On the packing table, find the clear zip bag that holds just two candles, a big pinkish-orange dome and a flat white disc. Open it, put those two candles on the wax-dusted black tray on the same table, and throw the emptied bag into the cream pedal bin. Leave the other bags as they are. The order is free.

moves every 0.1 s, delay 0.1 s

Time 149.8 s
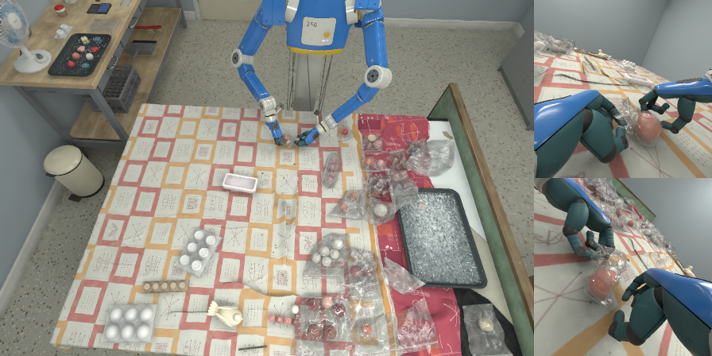C560 R510831498500600500531500405014t517527607i518567608m507544569e466770595 L535829498416550522525499597000t512456605i519447609m507455563e627740519

R500498507500517501500t500500499m500499504
R500498507500517500500i500499500
R501498508500517500500t500501500
R501498508500517501500
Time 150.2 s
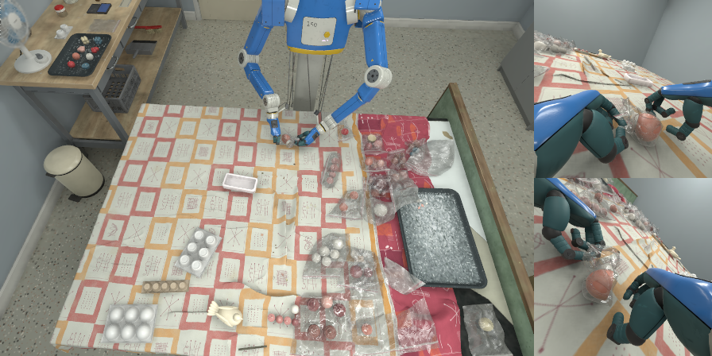C560 R510831502501600501503501400016t517525606i517569608m506543574e477776603 L535830498416550522525499597000t512456605i519447609m507455563e627740519

R501498508500517501500
R500499507500516501500
R501499505500510500500
hold
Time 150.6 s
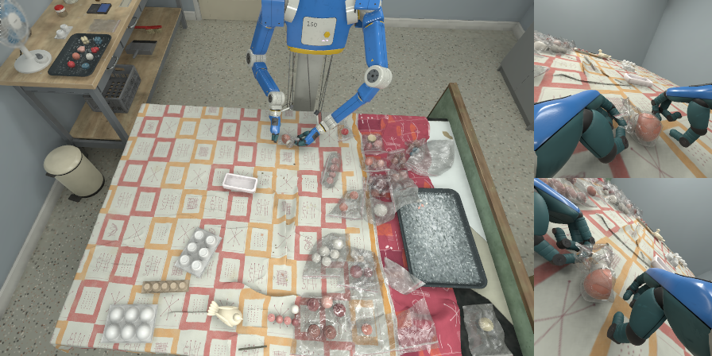C560 R510831504500600501480501402015t517525606i517568608m506543574e486779607 L535829498416550522525499597000t512456605i519447609m507455563e627740519

hold
hold
hold
hold
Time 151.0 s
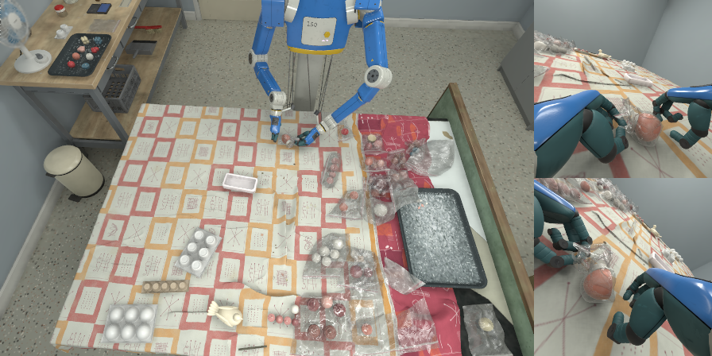C560 R510831504500600501479501402015t517526606i517568608m506543574e486779607 L535830498416550522525499597000t512456605i519447609m507455563e627740519

R504500500499500501500
R509501499
R511502499
R511501499
R511501499
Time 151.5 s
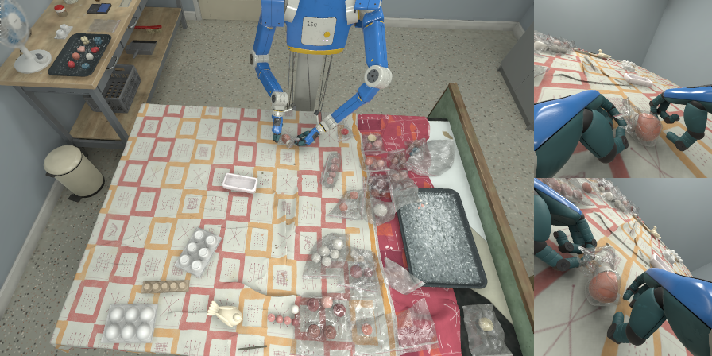C560 R513832504500600500479500402015t517526606i517568608m506543574e489780606 L535830498416550522525499597000t512456605i519447609m507455563e627740519

R510501499
R506501500
hold
hold
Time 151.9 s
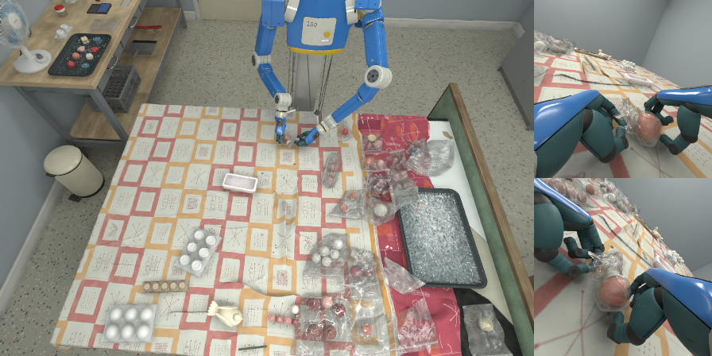C560 R516833503500600500479500402015t517526606i517568608m506543574e491781605 L535830498416550522525499597000t512456605i519447609m507455563e627740519

hold
hold
hold
R500499500
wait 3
R500499502t500504500i500495500
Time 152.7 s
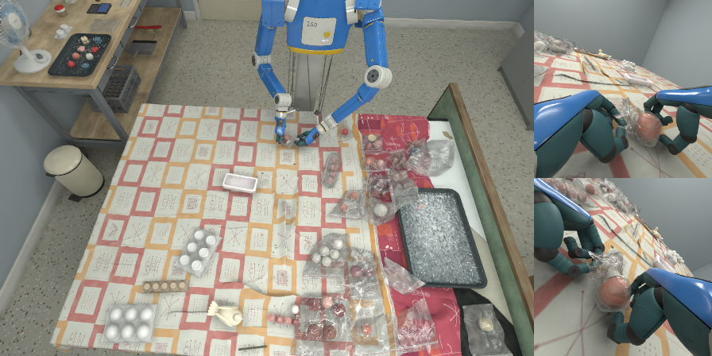C560 R516833503500600500479500402015t517526606i517568608m506543574e491781605 L535830498416550522525499597000t512456605i519447609m507455563e627740519

hold
R500498502t500504500i500495500
R501498502i501495500
Rt500502500i501495500
